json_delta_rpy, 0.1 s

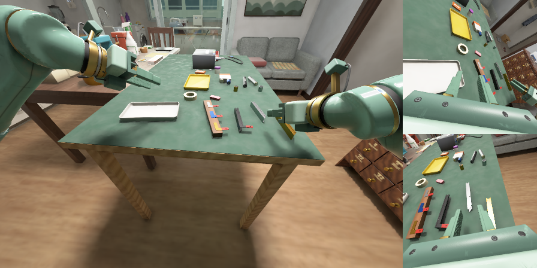R 706 -146 64, 79 28 -55, 32 -95 -2, 35. L 688 231 134, 69 -47 -55, -26 -87 42, 36. Camera 329 16 278, 74 14 -66, 18 -98 0

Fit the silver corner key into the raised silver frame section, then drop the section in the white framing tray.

{"right": {"position": {"x": 5.4, "y": 3.5, "z": 0.5}, "rotation": {"roll": -0.6, "pitch": 0.1, "yaw": -0.6}}, "left": {"position": {"x": 10.3, "y": -5.9, "z": 2.2}, "rotation": {"roll": 1.9, "pitch": 1.1, "yaw": 2.8}}}
